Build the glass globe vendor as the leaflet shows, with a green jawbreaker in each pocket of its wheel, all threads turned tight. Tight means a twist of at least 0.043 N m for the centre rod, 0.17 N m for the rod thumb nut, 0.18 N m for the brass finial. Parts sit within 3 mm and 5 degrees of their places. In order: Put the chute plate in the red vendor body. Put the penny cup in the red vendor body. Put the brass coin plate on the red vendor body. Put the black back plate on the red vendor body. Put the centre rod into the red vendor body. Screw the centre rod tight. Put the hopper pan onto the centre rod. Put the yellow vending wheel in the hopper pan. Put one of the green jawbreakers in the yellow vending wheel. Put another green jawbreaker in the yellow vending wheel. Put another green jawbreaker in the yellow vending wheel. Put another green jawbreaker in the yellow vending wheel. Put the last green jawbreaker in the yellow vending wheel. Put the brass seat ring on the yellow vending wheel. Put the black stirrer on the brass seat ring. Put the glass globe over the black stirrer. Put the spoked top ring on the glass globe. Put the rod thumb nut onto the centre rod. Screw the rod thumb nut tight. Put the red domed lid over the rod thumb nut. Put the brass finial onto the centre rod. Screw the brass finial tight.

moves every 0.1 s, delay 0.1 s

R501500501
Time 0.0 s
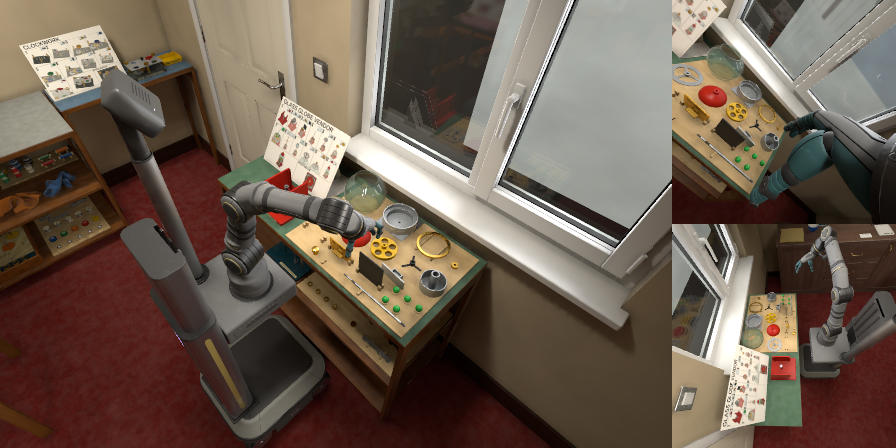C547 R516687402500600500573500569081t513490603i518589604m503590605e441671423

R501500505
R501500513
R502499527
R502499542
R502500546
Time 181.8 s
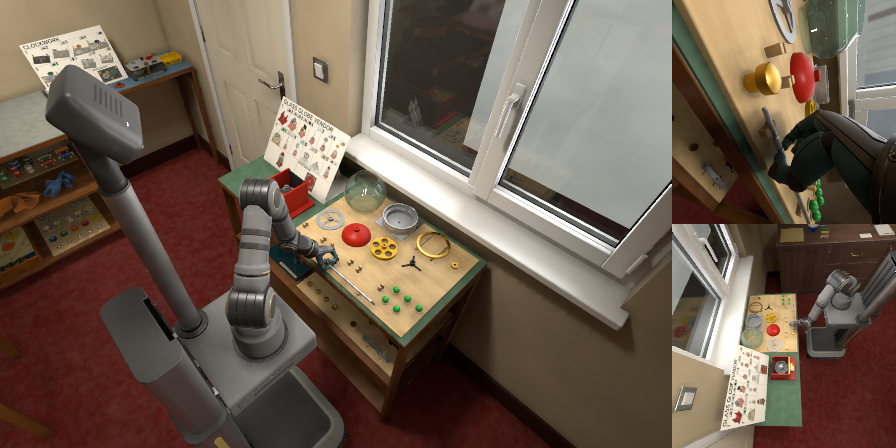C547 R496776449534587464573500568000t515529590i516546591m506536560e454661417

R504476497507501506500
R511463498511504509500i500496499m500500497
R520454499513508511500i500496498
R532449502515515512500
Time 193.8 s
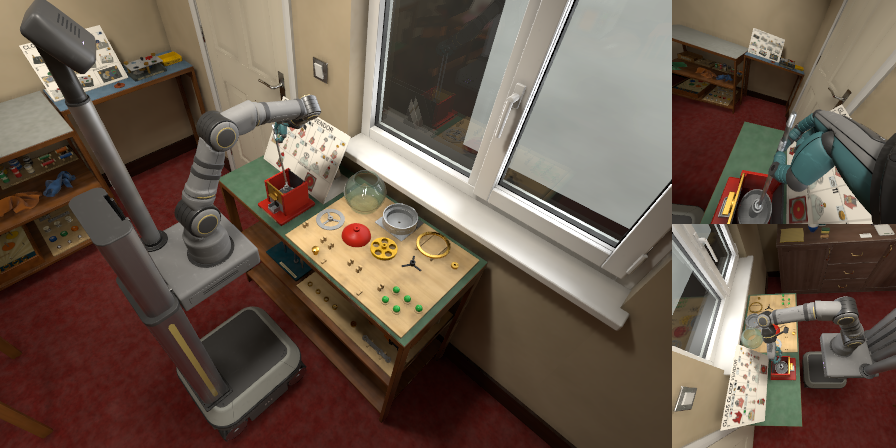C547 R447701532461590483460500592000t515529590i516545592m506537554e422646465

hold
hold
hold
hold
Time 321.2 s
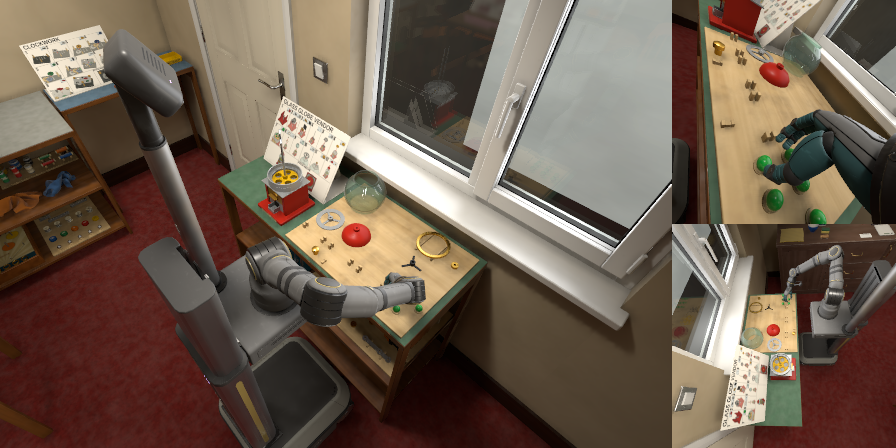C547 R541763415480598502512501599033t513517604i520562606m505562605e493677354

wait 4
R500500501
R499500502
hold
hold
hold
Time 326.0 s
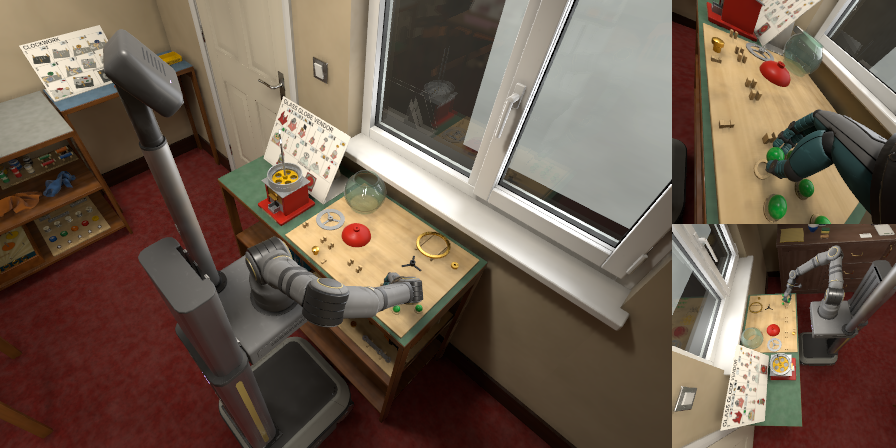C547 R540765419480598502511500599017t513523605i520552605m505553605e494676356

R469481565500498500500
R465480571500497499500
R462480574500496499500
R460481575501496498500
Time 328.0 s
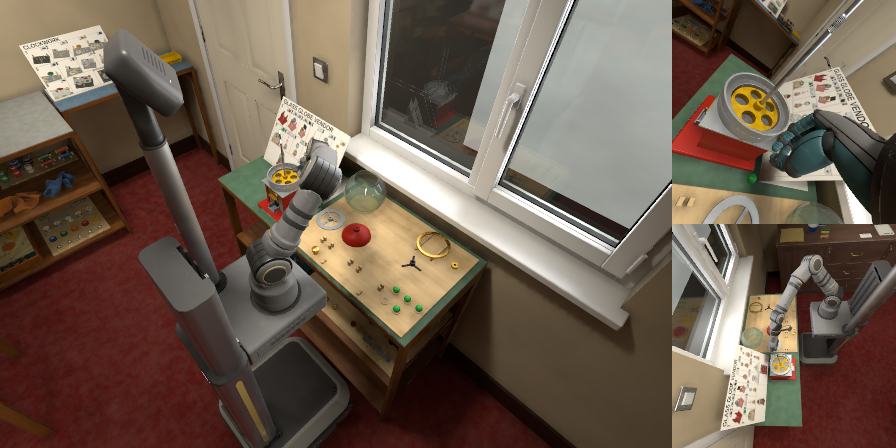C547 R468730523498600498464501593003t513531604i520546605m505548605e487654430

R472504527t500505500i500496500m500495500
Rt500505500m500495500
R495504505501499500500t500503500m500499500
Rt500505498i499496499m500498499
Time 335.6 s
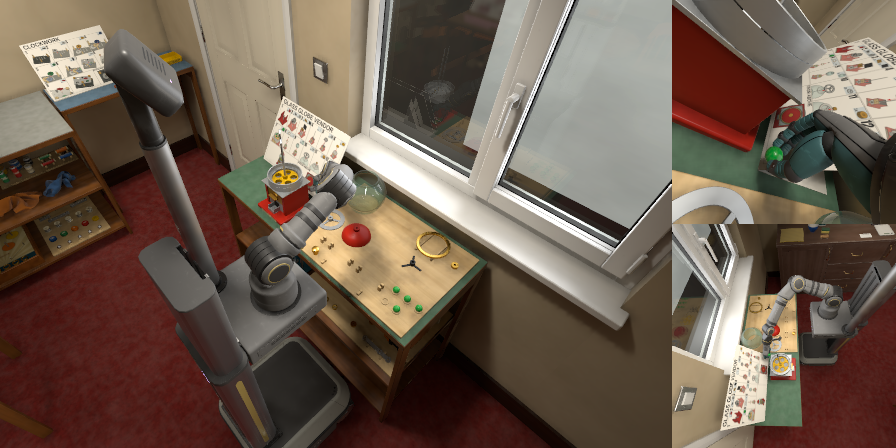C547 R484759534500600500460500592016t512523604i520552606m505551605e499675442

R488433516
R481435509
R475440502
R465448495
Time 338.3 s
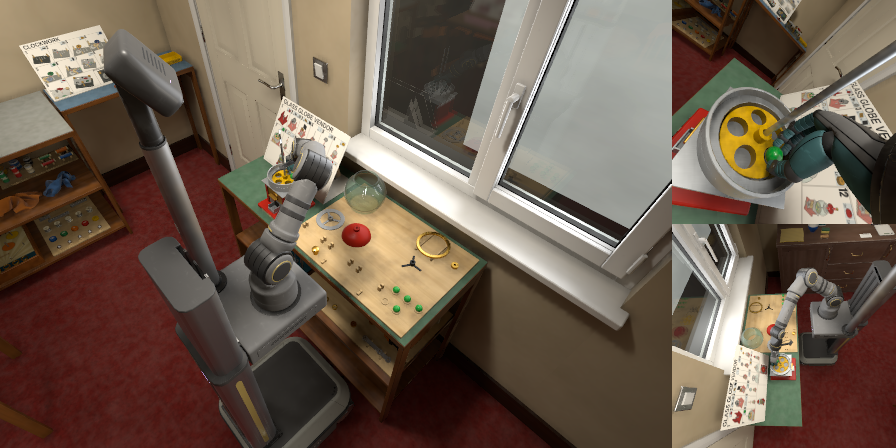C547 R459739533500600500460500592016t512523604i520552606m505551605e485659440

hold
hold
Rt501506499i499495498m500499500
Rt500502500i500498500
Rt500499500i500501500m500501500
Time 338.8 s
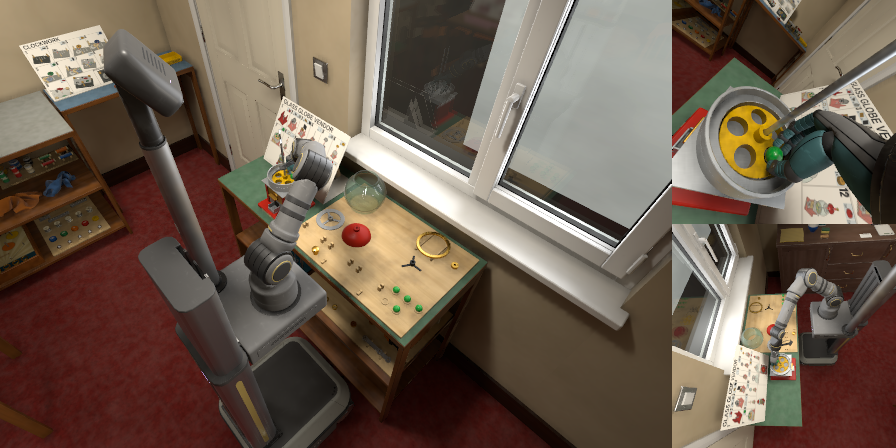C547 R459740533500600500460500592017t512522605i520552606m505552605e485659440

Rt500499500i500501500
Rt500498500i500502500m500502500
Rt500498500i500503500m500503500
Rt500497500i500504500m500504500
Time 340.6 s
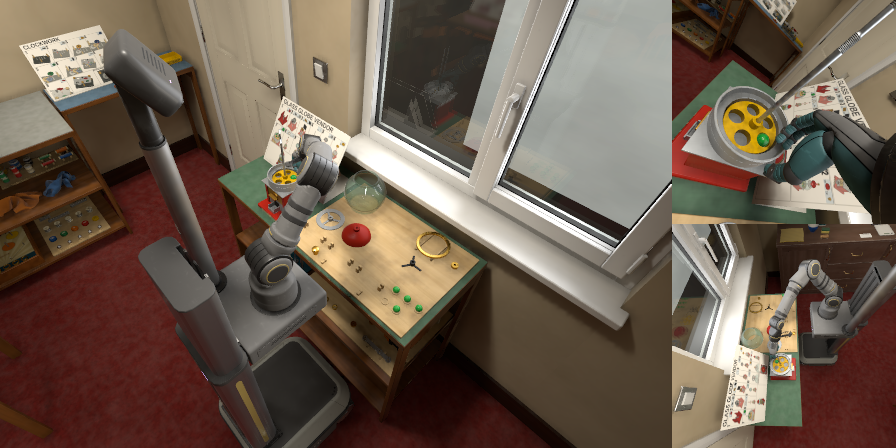C547 R469731522498600500462500593032t513517605i520562605m505562605e491654425

R558517440498503504500
R558520439498503504500
R557521438498503504500
R556521438498504505500
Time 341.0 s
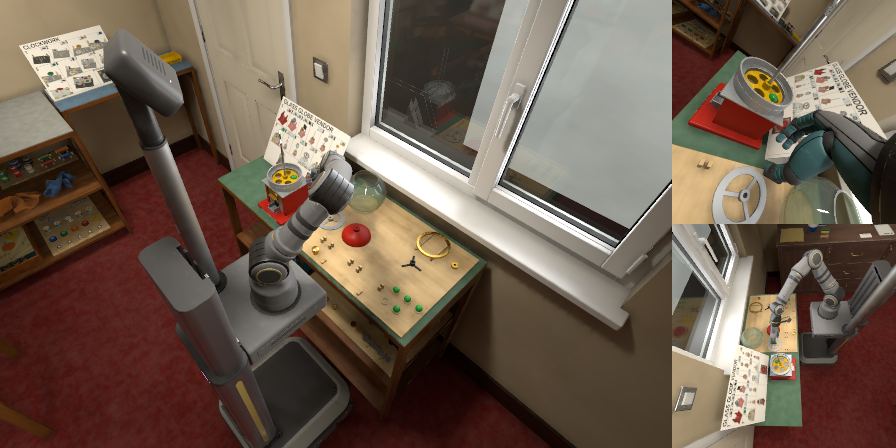C547 R487736503494600499466499594032t513517605i520562605m505562605e500656408

R555520437498504505500
R553520437498504505500
R553520436498504504500
R552519436498504504500
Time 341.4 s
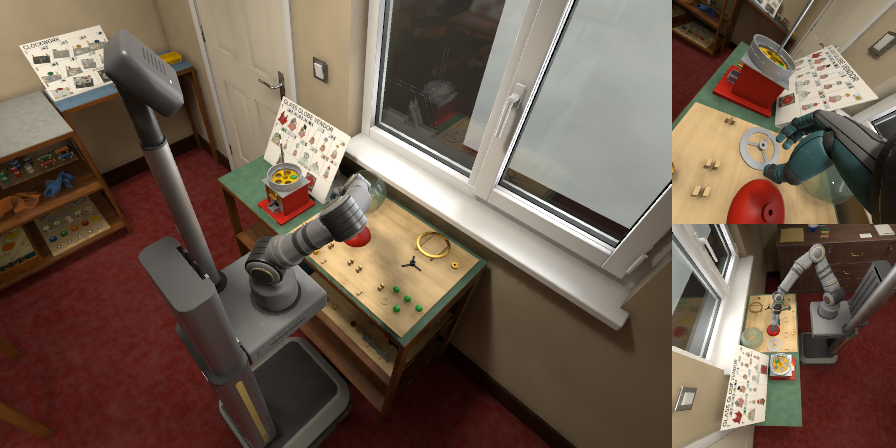C547 R505743483489599498470499595032t513517605i520562605m505562605e505661391

R553519435498504504500
R553519436498504504500
R554519436498503504500
R554520437498502504500
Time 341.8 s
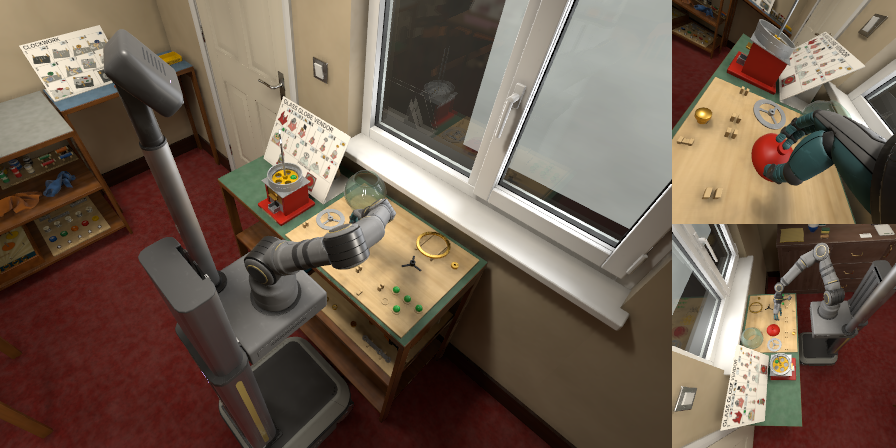C547 R521749463485599497474499597033t513517605i520562605m505562605e505668378

R554519437498502503500e503527473
R554519437
R553519437499501501500
R549520441499501501500
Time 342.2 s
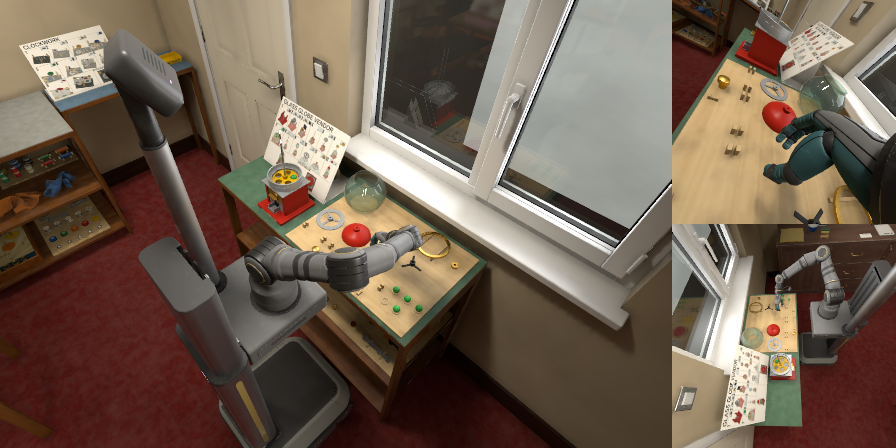C547 R538755443481598496476499597033t513517605i520562605m505562605e507677370

R542520448
R530518462
R518515476
R509509488
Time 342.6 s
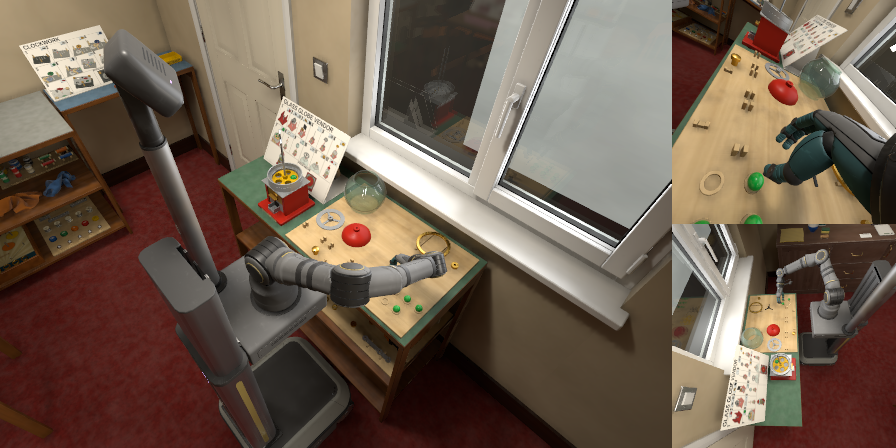C547 R551761427480598496477499597033t513517605i520562605m505562605e508684368

R504505495
hold
hold
hold
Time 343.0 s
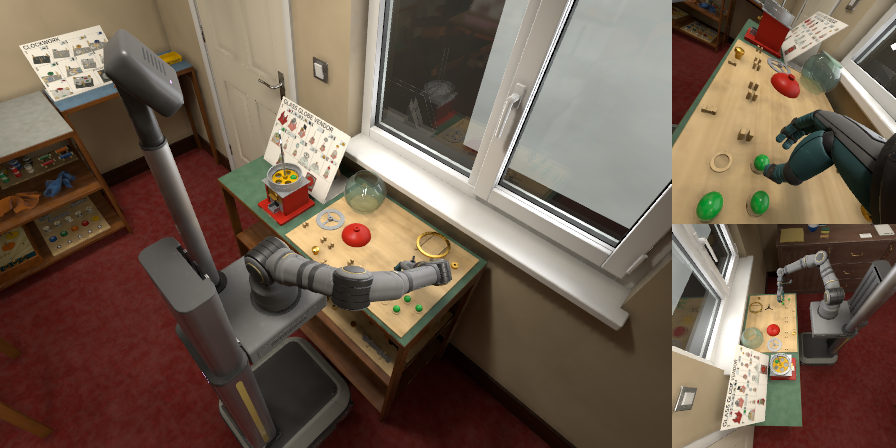C547 R552763425481598495477500597033t513517605i520562605m505562605e509685368

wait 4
R500500501
hold
hold
R499503502
R499508502
R498516502
R497522501500501500500
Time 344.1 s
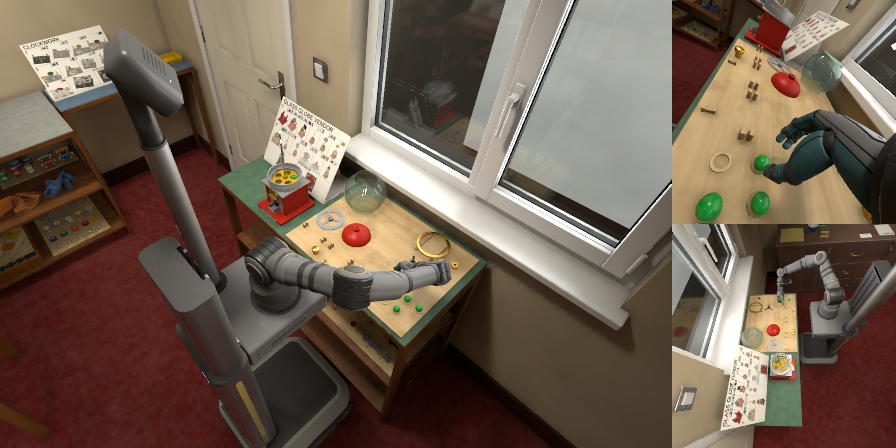C547 R552764425480598495477500597033t513517605i520562605m505562605e509686368

R497523501
R497521500
R499515501
R500509500
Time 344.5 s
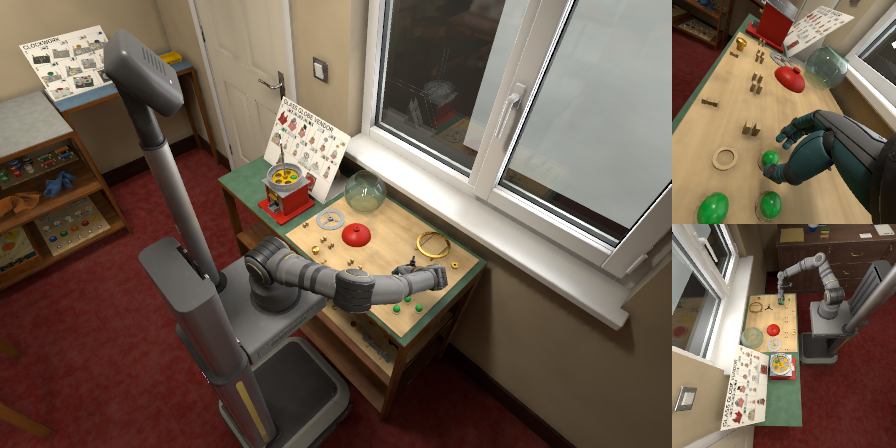C547 R551771426480598496478500597033t513517605i520562605m505562605e510689368

hold
hold
hold
R500500500t500506500i500496500m500495500
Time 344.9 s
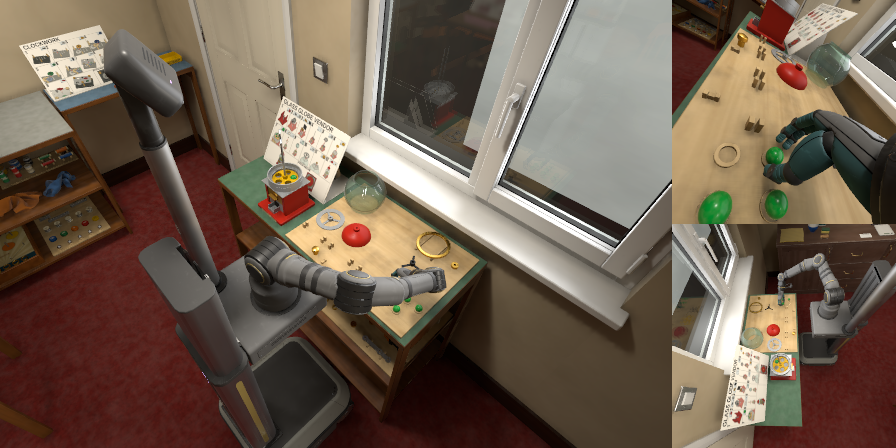C547 R551773425480598496478500597033t513517605i520562605m505562605e510689368

hold
Ri500496500m500495500
Ri500496500m500495500
Rt500499500i500496500m500495500
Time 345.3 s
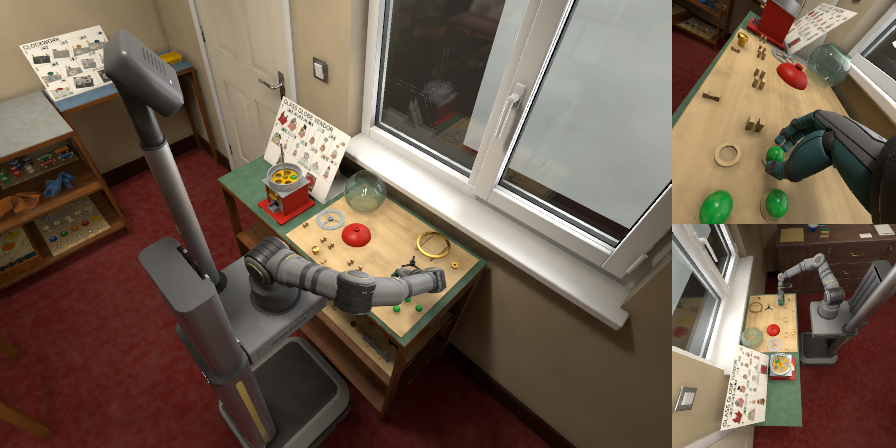C547 R551773425480598496478500597022t513522605i520557605m505556605e510689368

Ri500496500m500495500
Ri500496500m500495500
Ri500496500m500501500
Ri500495500
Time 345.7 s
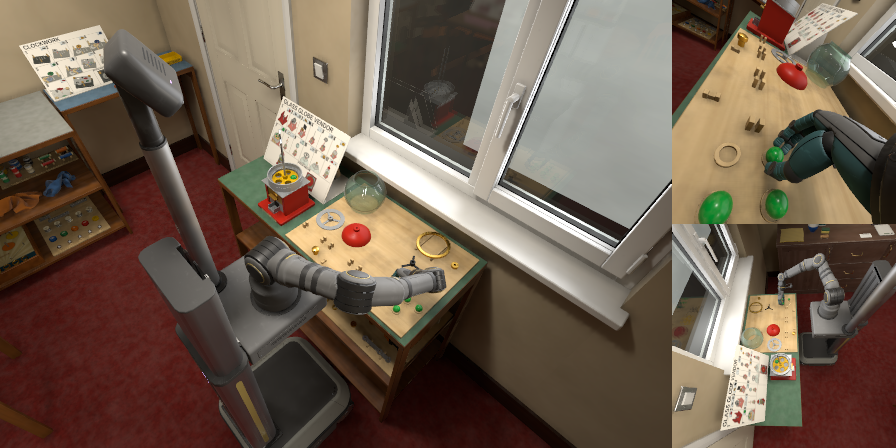C547 R551773425480598496478500597020t513520605i520553605m505552606e510689368

Ri500495500
Rt500506499i499499499m500496499
Rt501509498i499499499m500495499
R500499500
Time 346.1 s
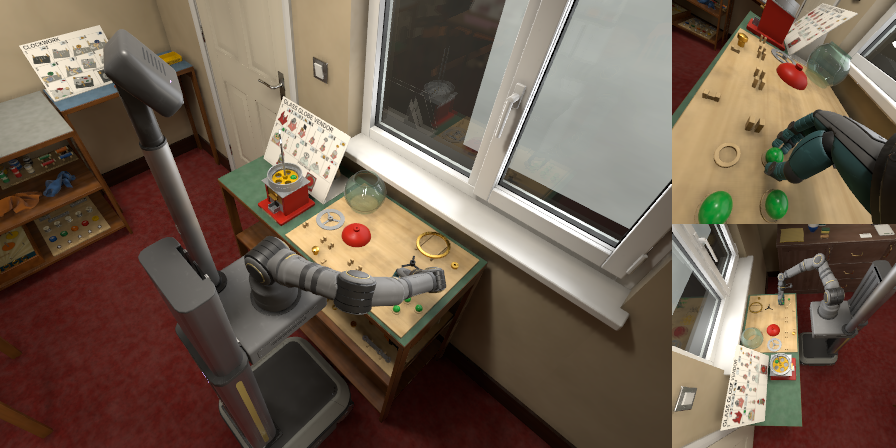C547 R551773425480598496478500597018t513521605i520552605m505552605e510689368

R500496501i499497499m500497499
R500491501m500496499
R500484501t500506499
R500482500
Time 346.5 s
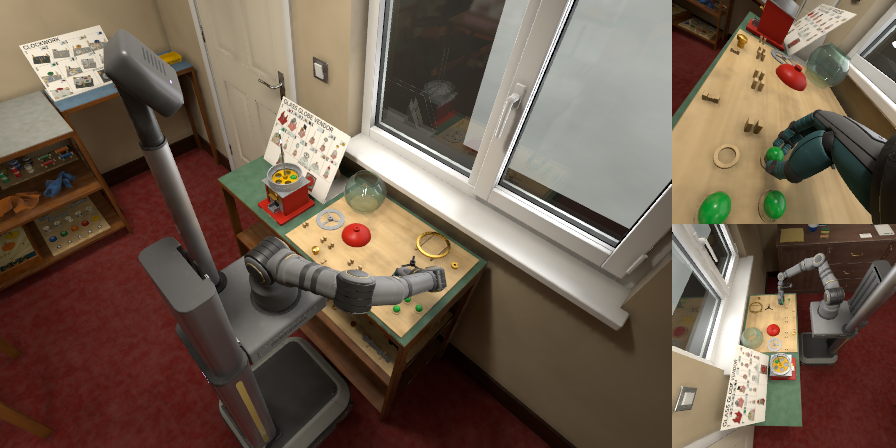C547 R551771426481598496478500597017t513522604i520552605m506551605e510688368

R500483500
R500487500
hold
hold
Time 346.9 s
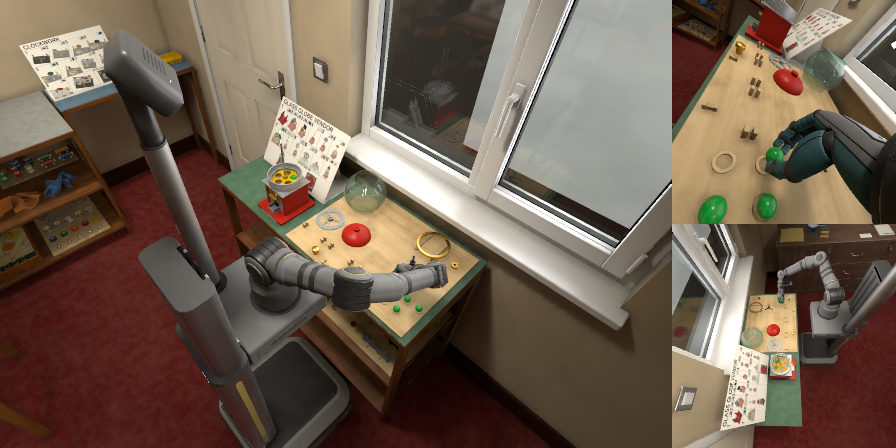C547 R551766425481598496478500597017t513522604i520552605m506551605e509685368

hold
hold
hold
R496497508
R491493517500499500500
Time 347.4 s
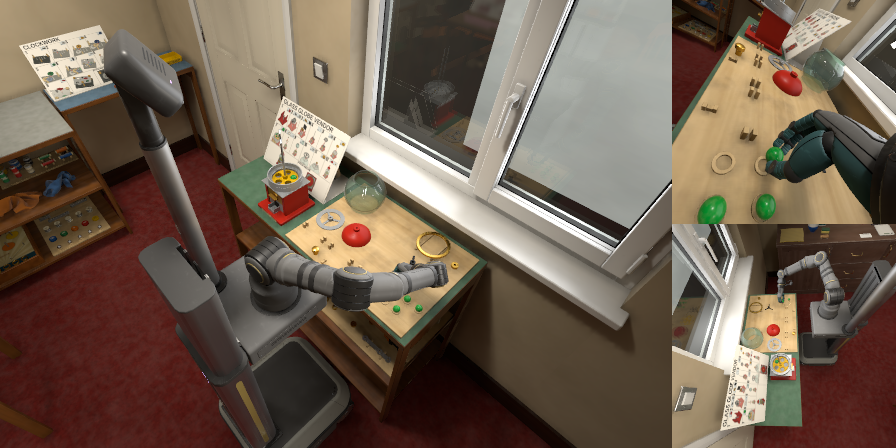C547 R551766426480598496478500597017t513522604i520552605m506551605e509685368

R482487534e500490506
R473482549501498500500
R465477560501498500500
R459475565501497500500
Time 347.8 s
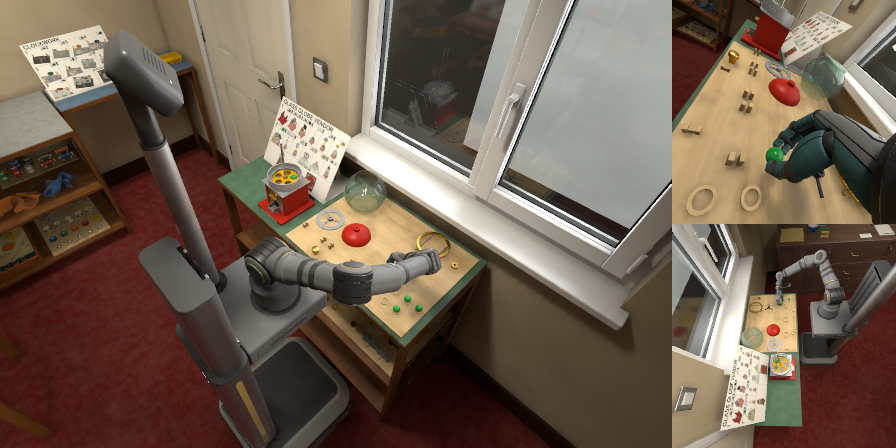C547 R544761439481598496476500597017t513522604i520552605m506551605e509681371

R455474566501497500500
R452474565502496500500
R449474563503495500500t500507499m499496498
R447474562503493500500t500506499i500497499
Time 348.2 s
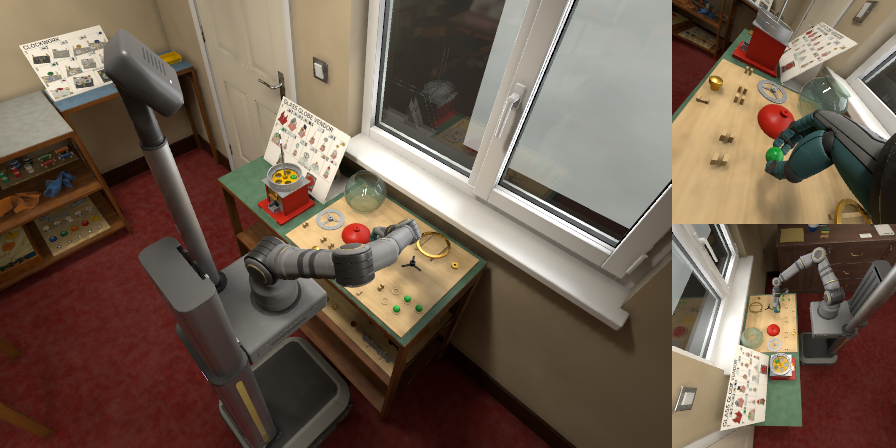C547 R527752462481598496471498596017t513522605i520552605m505551605e509673379

R446474562504491500500
R446474561504488500500t500507498
R447473562505486500500t499506499m500497499
R449473563506484500500t500507499
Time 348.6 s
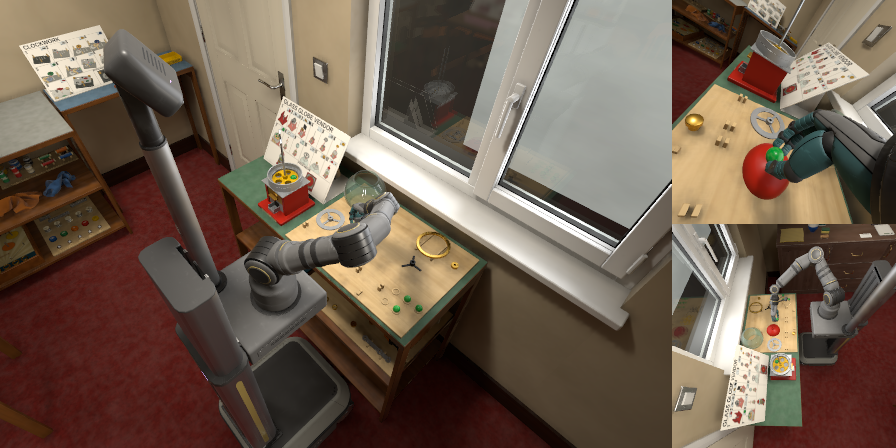C547 R512744480482598498461495592017t513521605i520552605m505551605e510669390

R451473565507483500500t500506499
R453474566507481500500e506510553
R453475567507480499500t500507498e504513557
R451477566507480499500t500508498m500496498
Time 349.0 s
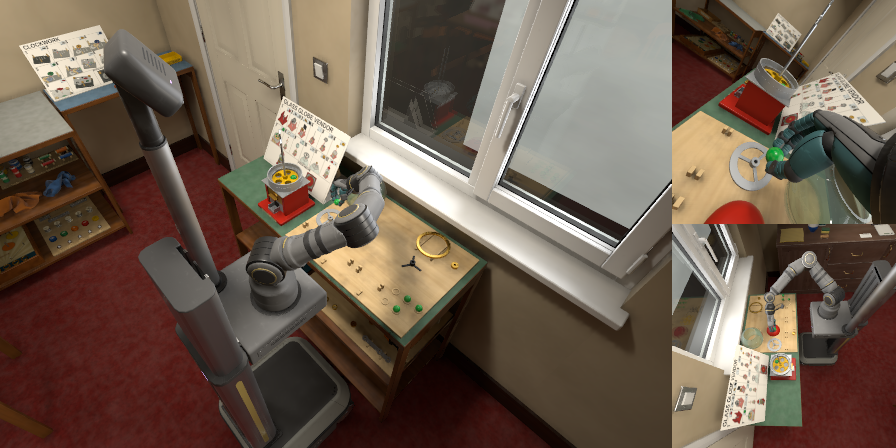C547 R498736501483598501443489581017t512521605i520552605m505551605e512671407

R448480565508480499500t500509498i499496499
R445482563508480499500
R442485560507480499500
R438486556507481499500
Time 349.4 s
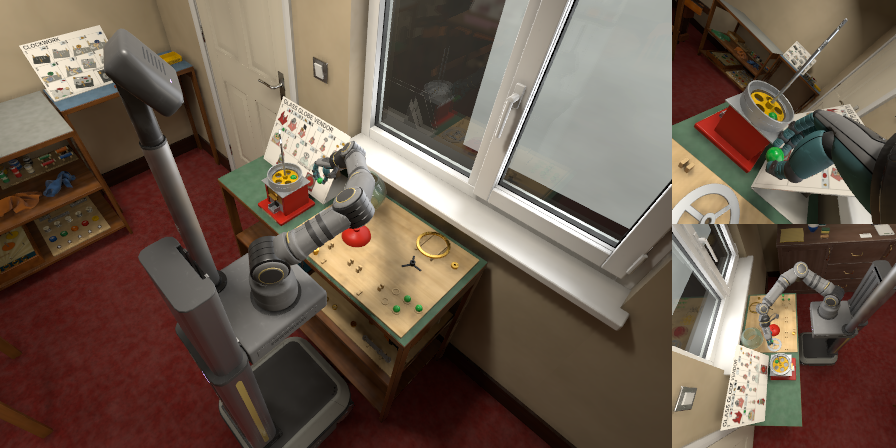C547 R481730521483598504426484566017t512522604i520551605m505551605e509676427

R435487550507482500500
R435489543507483500500
R442497532506486500500
R453507522504490500500
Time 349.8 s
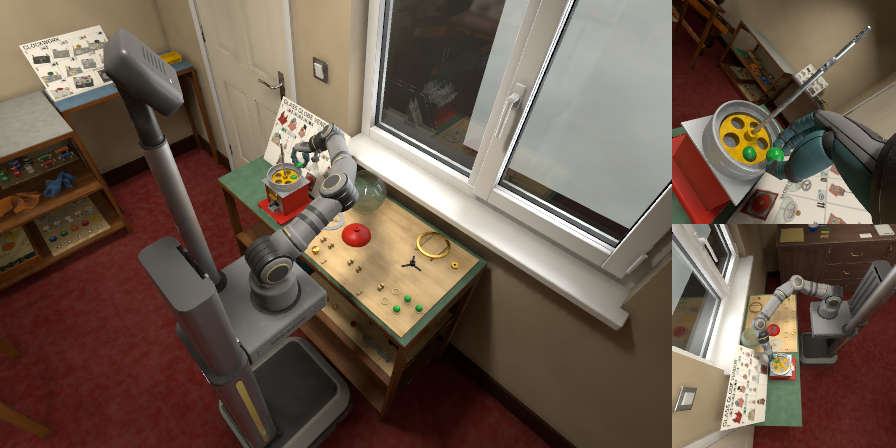C547 R459727537482598508414481548017t512522604i520551605m505551605e499681445

R469519512503494500500
R483527505
R493526501t500506499i500498500m500497499
R498519500
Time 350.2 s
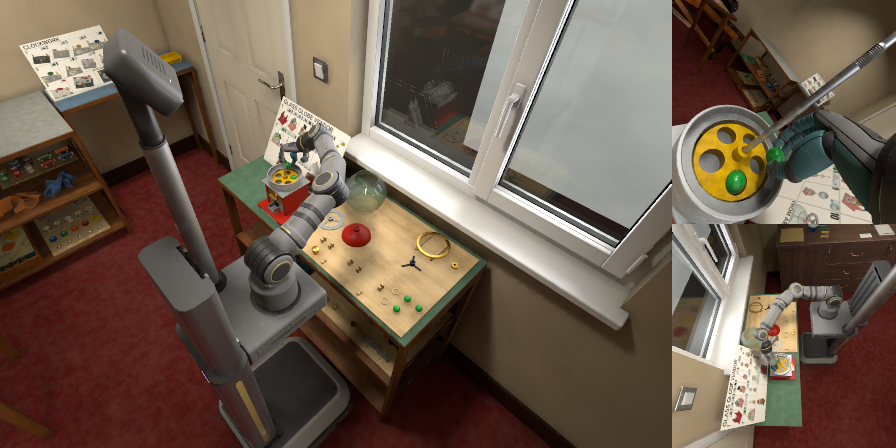C547 R453734540482598509413480544017t512522605i520552605m505551605e496685450

R499511499
Ri500497499
R501501499
hold
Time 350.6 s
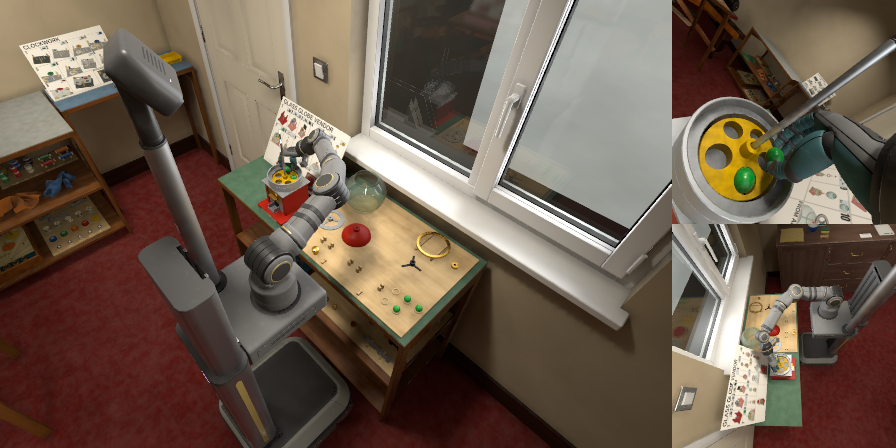C547 R452737540482598509413480544017t512521605i520551605m505551605e496686450

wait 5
R501499498
hold
hold
Rt501506499i499498499
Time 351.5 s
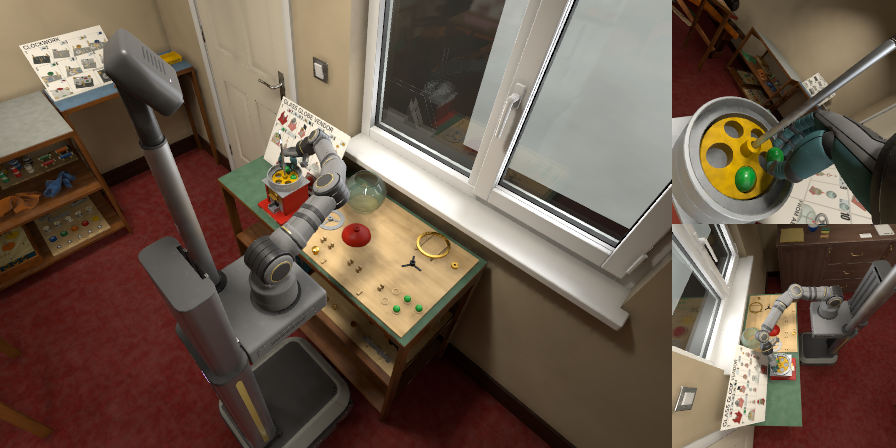C547 R453737540482598509413480544017t512521605i521551605m505551605e497686450

hold
hold
R501500499
R501502498
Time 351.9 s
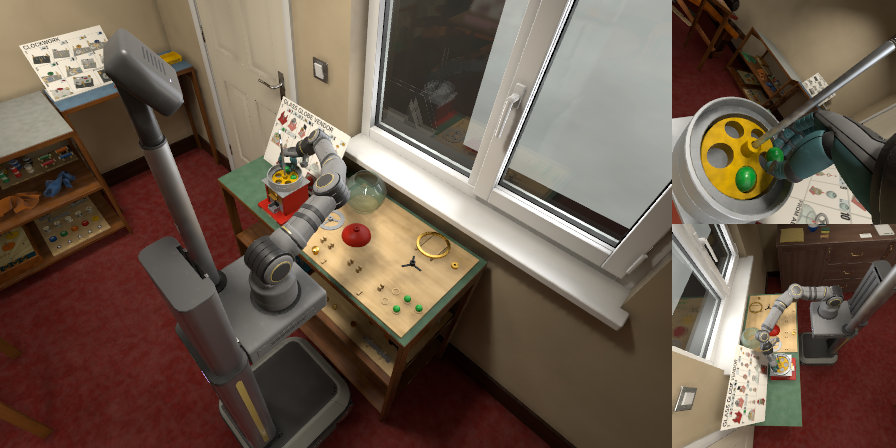C547 R453737539482598509413480544017t512521605i520552605m505551605e497686449

R500505498
R500507497
R501506498
R501505499
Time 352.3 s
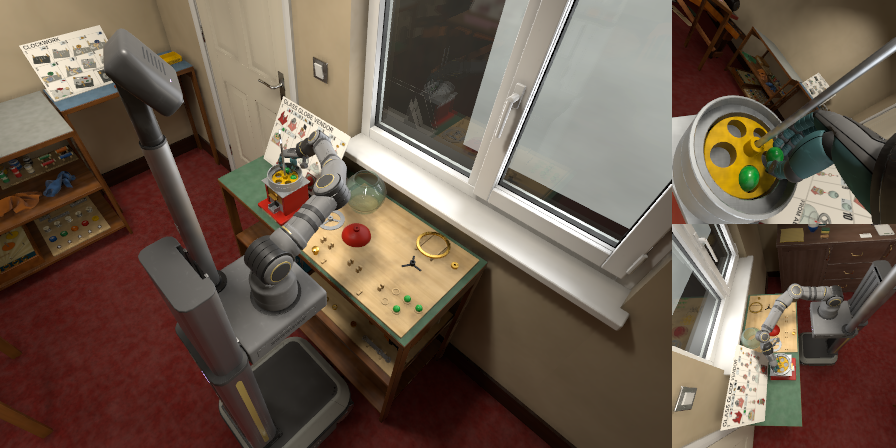C547 R452738539482598509413480544017t512521605i520552605m505551605e497687449

R501503499
hold
hold
Rt501503499i500498499m500498499
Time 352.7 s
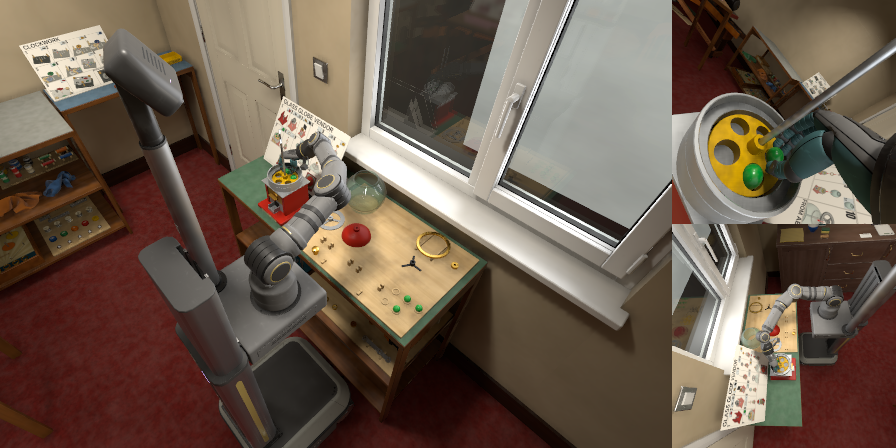C547 R453739539482598509413480544017t512522605i520552605m505551605e497687449

Rt500499500i500499500m500499500
Ri500501500m500501500
Rt500498500i500502500m500502500
Rt500497500i500503500m500502500
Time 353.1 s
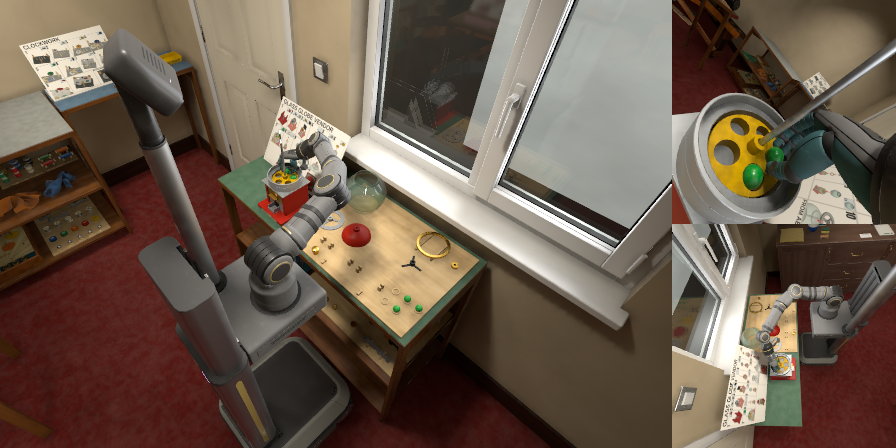C547 R453739539482598509413480544020t512521604i520554605m505553605e497687449

Rt500496500i500503500m500503500
Rt500494501i500503500m500504500
Rt500493501m500503500
Rt500492501m500501500
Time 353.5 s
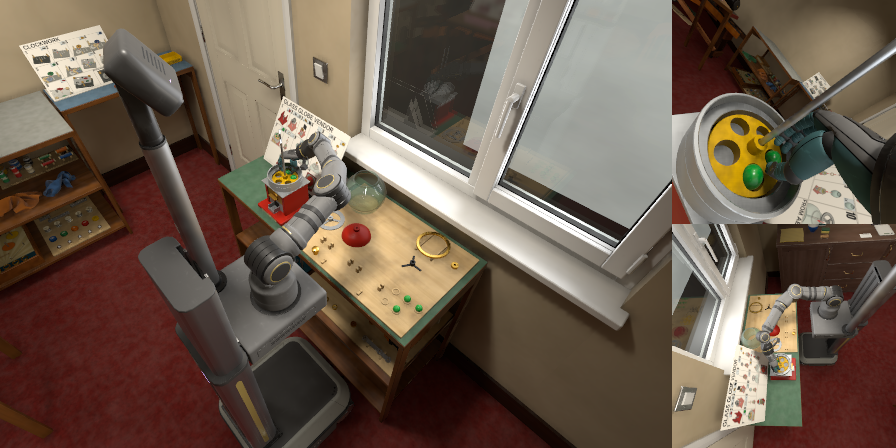C547 R452739539482598509413480544024t512520604i520557605m505557605e497687449

Rt501492500
hold
Rt501493500
hold
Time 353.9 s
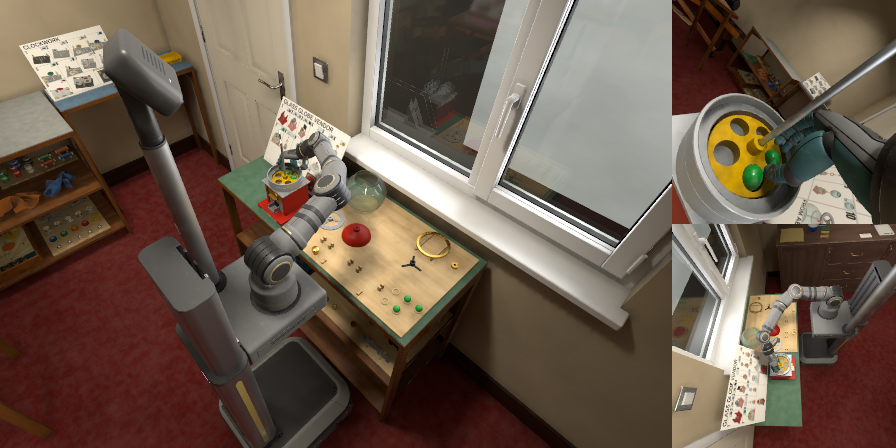C547 R452739539482598509413480544028t513516604i520557605m505557605e497687449

Rt500494501
hold
hold
R501497499
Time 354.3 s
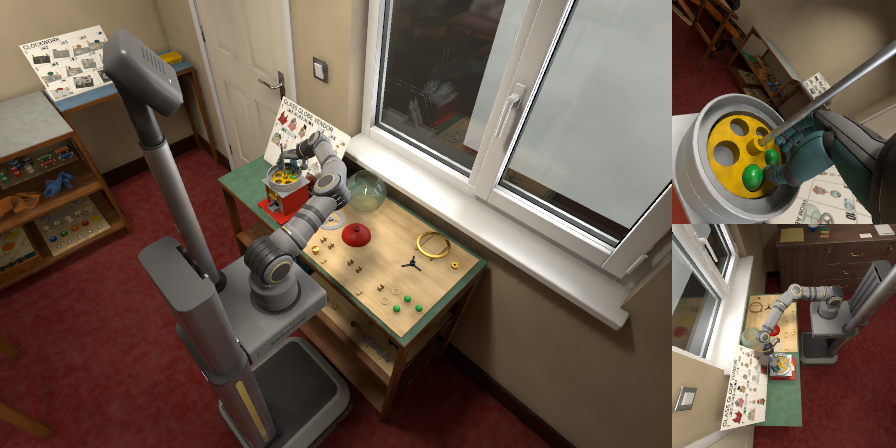C547 R452739539482598509413480544029t513515605i520557605m505557605e497687449

R502491499
R505480498t500496500
R510472497499502500500t500496500i500505500m500505500
R523473492499506500500t500502500e510487485
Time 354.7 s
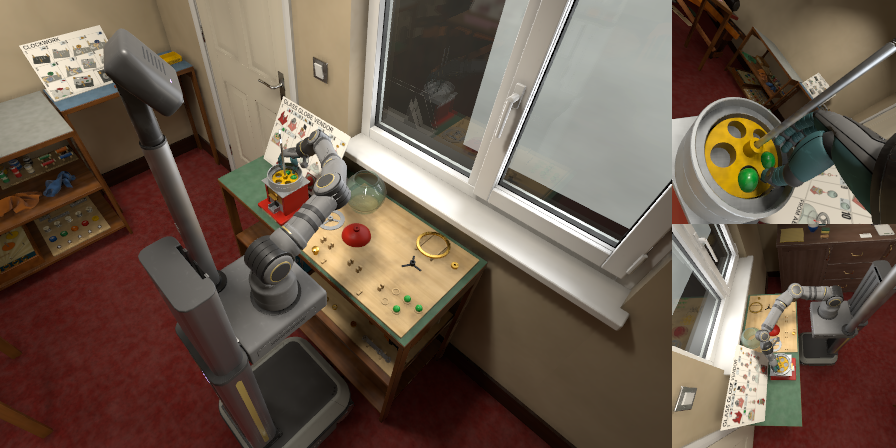C547 R454735539482598509413480545035t512510605i520558605m505558605e497684448

R536480485498511501500t500505500
R549491473496518502500t500506500m500502500
R557501461495523502500
R559508450494527502500
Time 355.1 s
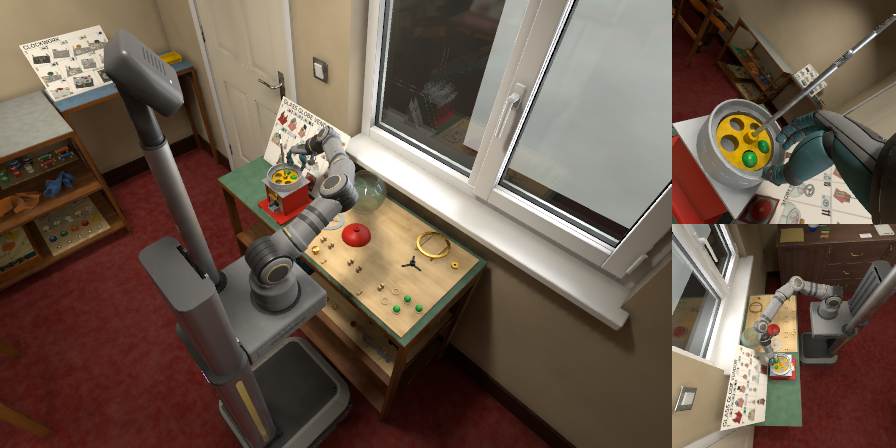C547 R467730532482598509422481559034t512515605i520562605m505562605e505679437

R559512443494529503500
R556514438494529503500
R554515435493528503500
R552514433493527503500
